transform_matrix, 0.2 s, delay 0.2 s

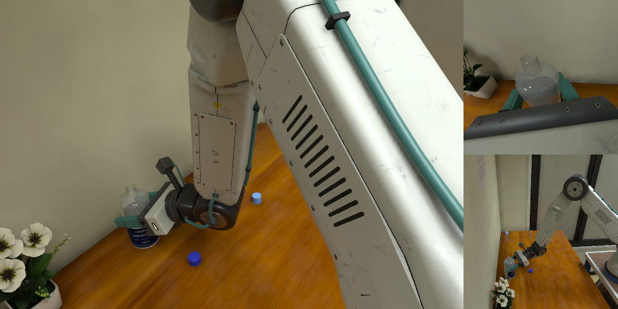R 878 -187 82, 90 28 -34, 30 -95 0, 59. Camera 341 92 579, 55 -63 -56, -78 -62 -7
matrix: 0.328 0.302 0.895 0.878 0.104 -0.953 0.283 -0.187 0.939 0.000 -0.344 0.082; gripper: 0.059

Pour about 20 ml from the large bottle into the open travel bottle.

matrix: 0.326 0.301 0.896 0.870 0.104 -0.954 0.283 -0.205 0.940 0.001 -0.343 0.112; gripper: 0.056
